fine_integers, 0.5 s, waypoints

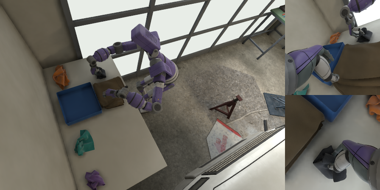R 591 -80 38, -65 -20 -73, 70 20 -68, 10, tips 16 33 124, 21 58 125, 4 59 124, -13 55 122. L 526 265 164, 15 -8 -99, -85 50 -17, 51, tips 15 -14 124, 21 -80 126, 4 -80 126, -12 -81 122. Base. Camera 562 938 1469, -22 -43 -87, -97 21 15
59051,-7972,3824,-15477,-20624,8195,1025,1611,3342,12395,2087,5828,12548,401,5907,12422,-1298,5451,12212,52619,26542,16376,-15141,26428,-2240,5146,1521,-1355,12424,2100,-8011,12567,378,-7991,12551,-1239,-8057,12169,0,0,0

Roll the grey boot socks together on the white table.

59360,-7830,3508,-15798,-20833,7636,0,1705,5239,11690,1987,4638,12053,401,5408,12323,-1256,5386,12119,52621,26532,16374,-15141,26427,-2232,5170,1543,-1337,12423,2096,-7956,12569,382,-7931,12549,-1235,-7985,12172,-3,-3,0
